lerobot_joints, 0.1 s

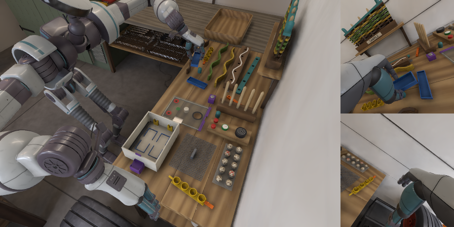R joints 133 74 -82 100 -100 75 -154, 750 -484 283, -1 0 -100, 100 0 -1, 119, tips 21 -14 152, 30 130 154, 6 130 155. L joints 58 88 -22 136 53 -72 64, 600 407 144, 11 3 -99, -97 -22 -12, 22, tips 22 -29 153, 22 -88 154, 9 -55 79. Torso joints 352. Base. Camera 930 -586 880, -29 56 -78, 90 44 -2
{"right_j1.pos": 133.1, "right_j2.pos": 74.4, "right_j3.pos": -81.5, "right_j4.pos": 100.1, "right_j5.pos": -100.2, "right_j6.pos": 74.8, "right_j7.pos": -153.6, "right_grip.pos": 100, "right_thumb_x.pos": 21.3, "right_thumb_y.pos": -13.6, "right_thumb_z.pos": 151.9, "right_index_x.pos": 29.9, "right_index_y.pos": 129.6, "right_index_z.pos": 153.6, "right_middle_x.pos": 5.8, "right_middle_y.pos": 130.3, "right_middle_z.pos": 154.5, "left_j1.pos": 57.7, "left_j2.pos": 88.4, "left_j3.pos": -21.6, "left_j4.pos": 135.6, "left_j5.pos": 52.7, "left_j6.pos": -72.0, "left_j7.pos": 64.4, "left_grip.pos": 18, "left_thumb_x.pos": 21.7, "left_thumb_y.pos": -29.3, "left_thumb_z.pos": 152.8, "left_index_x.pos": 22.1, "left_index_y.pos": -88.3, "left_index_z.pos": 154.5, "left_middle_x.pos": 8.6, "left_middle_y.pos": -55.1, "left_middle_z.pos": 78.8, "t1.pos": 351.6, "forward.pos": 0.0, "left.pos": 0.0, "turn_left.pos": 0.0}

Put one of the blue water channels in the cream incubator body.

{"right_j1.pos": 133.0, "right_j2.pos": 74.4, "right_j3.pos": -81.6, "right_j4.pos": 100.1, "right_j5.pos": -100.2, "right_j6.pos": 74.8, "right_j7.pos": -153.6, "right_grip.pos": 100, "right_thumb_x.pos": 21.2, "right_thumb_y.pos": -13.5, "right_thumb_z.pos": 151.9, "right_index_x.pos": 30.0, "right_index_y.pos": 129.5, "right_index_z.pos": 153.6, "right_middle_x.pos": 5.7, "right_middle_y.pos": 130.2, "right_middle_z.pos": 154.5, "left_j1.pos": 64.7, "left_j2.pos": 85.4, "left_j3.pos": -28.0, "left_j4.pos": 136.0, "left_j5.pos": 51.1, "left_j6.pos": -75.3, "left_j7.pos": 65.0, "left_grip.pos": 5, "left_thumb_x.pos": 22.7, "left_thumb_y.pos": -40.1, "left_thumb_z.pos": 150.8, "left_index_x.pos": 24.1, "left_index_y.pos": -76.9, "left_index_z.pos": 152.5, "left_middle_x.pos": 8.6, "left_middle_y.pos": -55.1, "left_middle_z.pos": 78.7, "t1.pos": 352.3, "forward.pos": -0.1, "left.pos": -0.1, "turn_left.pos": 0.0}
